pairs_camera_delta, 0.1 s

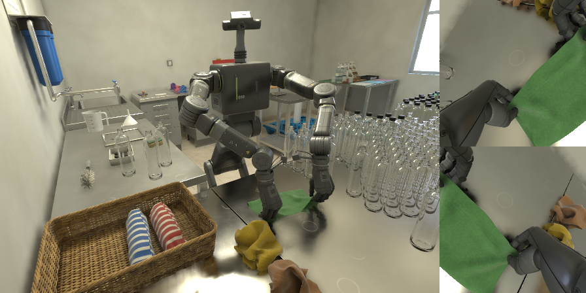R 177 244 893, -19 70 69, 50 67 -54, 0, tips 15 42 122, 22 57 125, 4 56 125, -13 56 122, -28 57 109. L 381 204 964, -4 67 74, -18 -73 65, 0, tips 15 -44 122, 21 -57 126, 4 -55 125, -13 -54 122, -28 -57 110. Base. Camera 604, -4 -92 -38

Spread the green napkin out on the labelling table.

R: position x=+2 y=-1 z=-9 rotation rx=-0.7 ry=-0.3 rz=-0.3 grip=+17 thumb thumb_x=+0 thumb_y=-13 thumb_z=+2 index index_x=-2 index_y=+6 index_z=+0 middle middle_x=+0 middle_y=+6 middle_z=+1 ring ring_x=+0 ring_y=+5 ring_z=+0 little little_x=+0 little_y=+7 little_z=+0 | L: position x=+4 y=+0 z=-8 rotation rx=-0.6 ry=+0.3 rz=+0.3 grip=+15 thumb thumb_x=+0 thumb_y=+15 thumb_z=+3 index index_x=+0 index_y=-4 index_z=+0 middle middle_x=+0 middle_y=-7 middle_z=+1 ring ring_x=+0 ring_y=-7 ring_z=+0 little little_x=+0 little_y=-5 little_z=+0 | base forward=+0 left=+0 turn_left=+0.0
